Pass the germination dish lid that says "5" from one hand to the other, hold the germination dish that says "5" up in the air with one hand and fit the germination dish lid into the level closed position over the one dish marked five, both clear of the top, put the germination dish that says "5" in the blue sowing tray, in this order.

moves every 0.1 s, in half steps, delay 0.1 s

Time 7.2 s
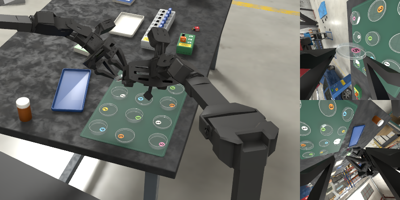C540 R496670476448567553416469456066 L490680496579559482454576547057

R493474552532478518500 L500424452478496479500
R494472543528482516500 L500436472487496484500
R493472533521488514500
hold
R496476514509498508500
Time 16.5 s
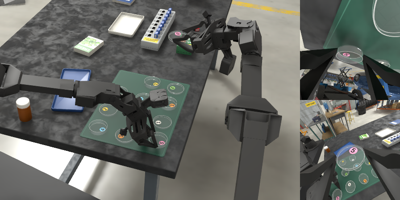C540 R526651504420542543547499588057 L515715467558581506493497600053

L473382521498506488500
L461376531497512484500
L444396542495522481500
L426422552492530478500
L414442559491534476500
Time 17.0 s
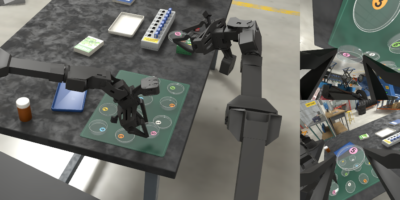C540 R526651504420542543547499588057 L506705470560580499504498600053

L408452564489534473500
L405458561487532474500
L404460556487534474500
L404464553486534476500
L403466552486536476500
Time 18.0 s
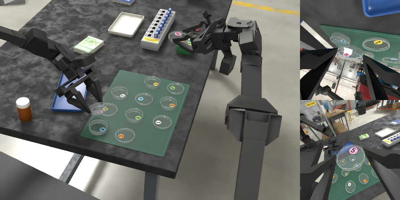C540 R526651504420542543547499588057 L465706492563562453559502581053

L457496519496518488500
L476500509
L490496503497506497500
hold
hold
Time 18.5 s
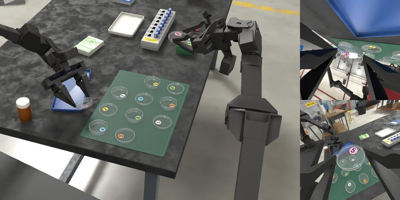C540 R526651504420542543547499588057 L458707495561558445567500574053

L505494506502500496496
L506496511503500497509
L510502515505500496500
L512506521507498497500
L510510522509498495500
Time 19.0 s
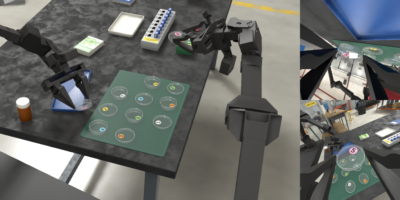C540 R526651504420542543547500588057 L458708495560558445568501574054

L509512521
L508510517
L509506511
L508504509502498496500
L508504507
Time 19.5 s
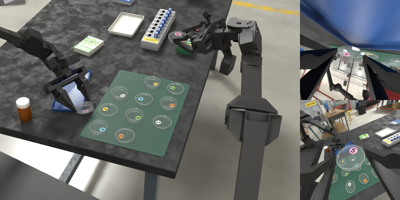C540 R526651504420542543547500588057 L458713497560559446568498574054

L508504507
L505504506500498497500
L505502506
L504500505
L504500505502498499509
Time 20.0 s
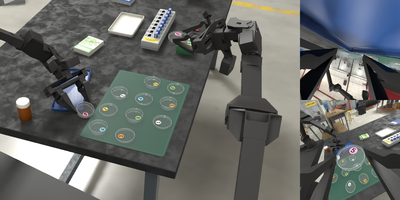C540 R526651504420542543547500588057 L458715497561559446567498574054

hold
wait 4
L503498503
L503500503
hold
L503502503
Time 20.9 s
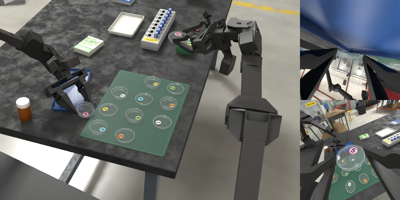C540 R526651504420542543547500588057 L458715497561559447567498574054

hold
hold
hold
L503500503
L501502504
L501502504503500500500
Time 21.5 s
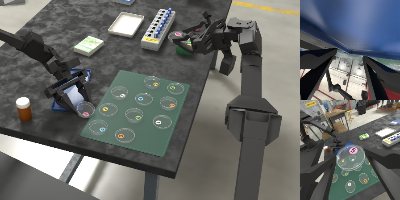C540 R526651504420542543547500588057 L458715497561559447567498574054

L503502503504500502500
L503502503
L503500503503500500509
hold
hold
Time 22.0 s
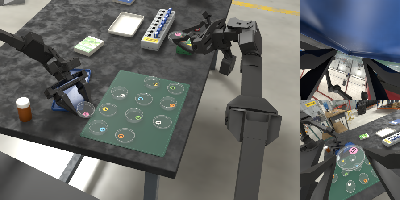C540 R526651504420542542547500588057 L458716497561559447567498575054

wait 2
R491488495504500502506 L504488505504500499506
R478496492 L505474503
R460506486505498503500 L507450505505500496500
R438500478 L511424504505500493500
R423496472511496504500 L528400506502498486500
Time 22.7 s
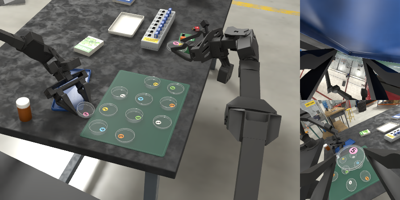C540 R524658504420542542547501588057 L458716497560560447566500575054

R416502472509496505500 L548386502499492480500
R415508474509496505500 L578388501493484472500
R414512476509496505500 L604392496488478466500
R416514478512498506500 L620398493484474464500
R415510481512498506500 L622410492482472465500
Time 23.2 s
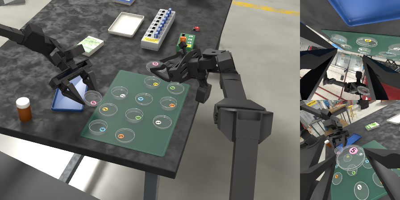C540 R508669499418540540544501590057 L469701497571550450559497581054

R415506481512498506500 L603434494482476471500
R418504481511498507500 L578450499487480477500
R419504483511498507500 L549462504
R425506483511498507500 L528470506
R437504489509498505500
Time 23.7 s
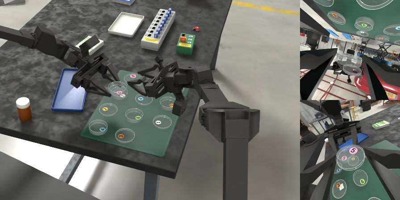C540 R493678495416537539542499591057 L484693495583535456548498588054

R454500493 L511478504501498494500
R476496499
R490490503
hold
hold
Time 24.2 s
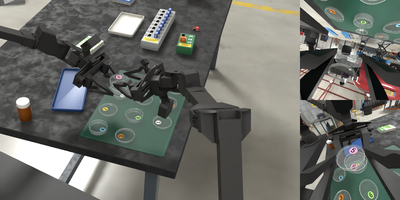C540 R485682493415535539541498591057 L485692496584534457547498588054

R499484508503500503500
R500486510502500506500
R503486516502500509500
R505488519500500510500
R507490518500500510500
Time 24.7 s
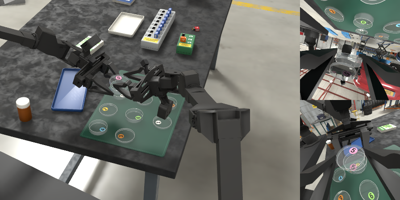C540 R484683494414534538541499591057 L485692496584534457547498588054

R506492513
R503492510
R501490507
R501490504
R501486504
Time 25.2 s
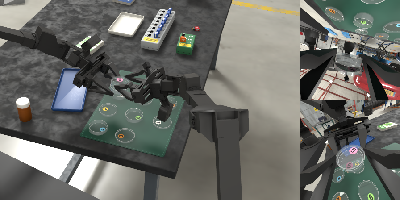C540 R485686495413532538540502591057 L485692496584534457547498588054

R501486504
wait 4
R500484503
R498484501501500502500
R496486501
R494486499
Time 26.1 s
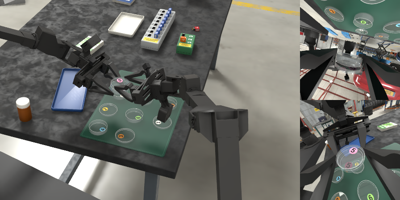C540 R485686495413532538540502591057 L485692496584534457547498588054

hold
R493486501
R493486503502500499500
R494484505503500497500
R495480507503500495500
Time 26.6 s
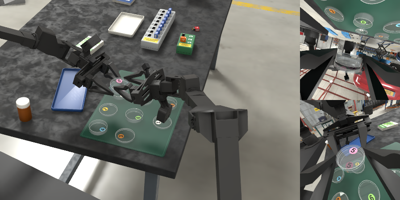C540 R485687495413533537540503591057 L485692496584534457547498588054

R496472508505500493500
R496468508505502493500
R495462507505500493500
R495456507508500494500
R497452505509500495500
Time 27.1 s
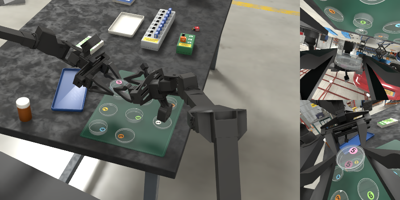C540 R485688495415538536541503591058 L485692496584534457547498588054

R495450507510500497500
hold
R494446505510500500500
L507478499
hold
R494446505511500501510
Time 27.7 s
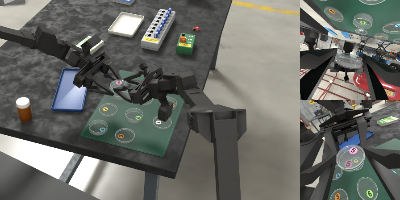C540 R485689495416540536541503591057 L485692496584534457547498588054

hold
hold
hold
R498444504
R504440502
R512434498
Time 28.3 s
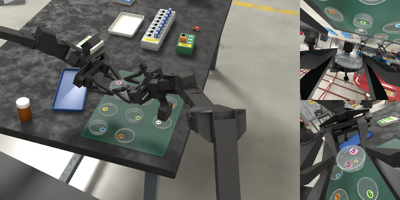C540 R484689495416540536541502591066 L485692496584534457547498588054

R526426494
R540422489
R542424489
R537428488
hold
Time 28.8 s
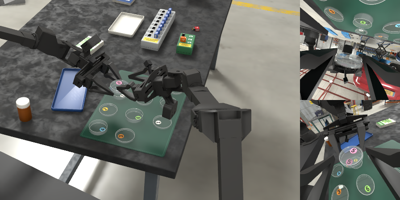C540 R489685494416540537541502591066 L485692496584534457547498588054

R508446494
R502450496
hold
L506478501
L498480507502502496500
L488484514503502497500
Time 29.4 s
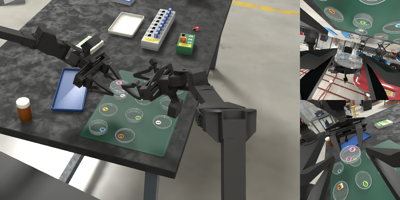C540 R491683493416540537541502591066 L485692496584534457547498588054

L468492528506506501500
L451498544508506507500
L431506558510510510500
L417508566513512513500
L408506571514514514500
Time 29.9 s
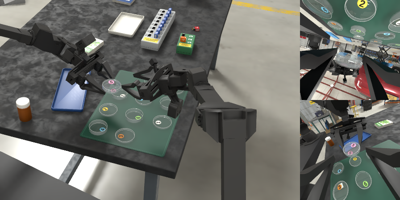C540 R491683493416540537541502591066 L475697503578541453552497585054

L404506572514514514500
L404504572514514514500
L404502572516516513500
L411504571516516513500
L419508568517516512500
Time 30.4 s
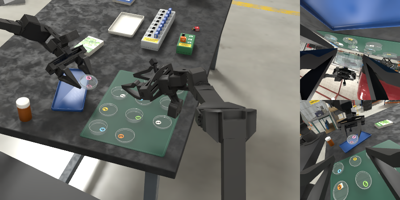C540 R491683493416540537541502591066 L455703517567554450561499580054

L432516559514512512500
L446520548513510510500
L463514534508508507500
L478506523508508504500
L490498516
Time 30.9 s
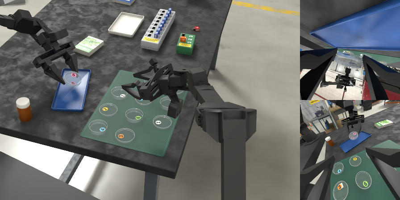C540 R491683493416540537541502591066 L444708525559562449566499575054

hold
L503488507
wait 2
L505490506
L504496505502498496500
L504504505
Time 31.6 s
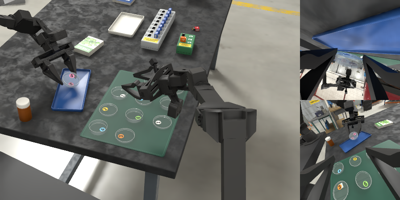C540 R491683493416540537541502591066 L443709526558563449567499574054

L504510505500496497500
L503516503
L503514503
L503512503
L503508503
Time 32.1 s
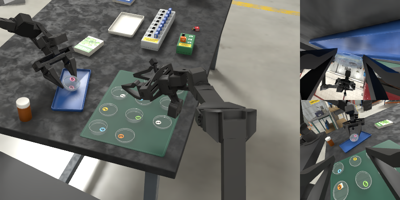C540 R491683493416540537541502591066 L443713526559563449566499575054

L504504505
hold
hold
L505492503
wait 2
L504492505500500497512
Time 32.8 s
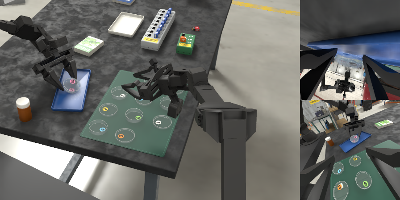C540 R491683493416540537541502591066 L444715526559563449566499575054

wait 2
L504490505
L503486507
L502482509
L500472510
L497460512
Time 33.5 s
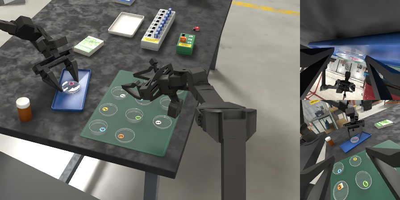C540 R491683493416540537541502591066 L443715525559562448566500575066

L492440519
L486416527
L480390536508498494500
L474372541
L473374540
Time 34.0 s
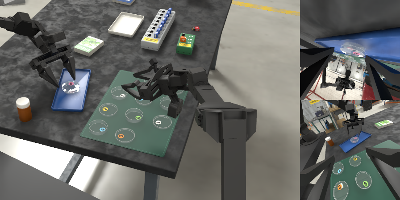C540 R491683493416540537541502591066 L441710527558562447566503575066

L477388532
L485412523
L496434514
hold
hold
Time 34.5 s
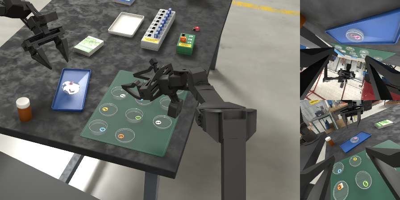C540 R491683493416540537541502591066 L436697531558562448566502575066

hold
hold
hold
hold
hold
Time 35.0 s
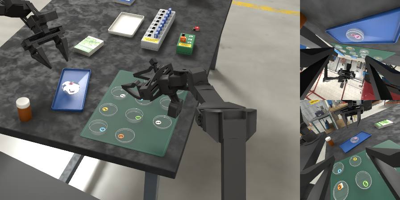C540 R491683493416540537541502591066 L436697531558562448566502575066

hold
hold
hold
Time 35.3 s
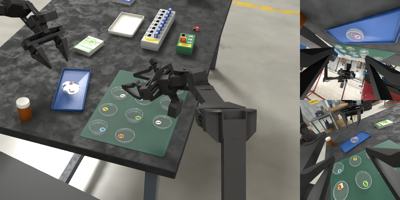C540 R491683493416540537541502591066 L436697531558562448566502575066

hold
hold
hold
L503460507
done
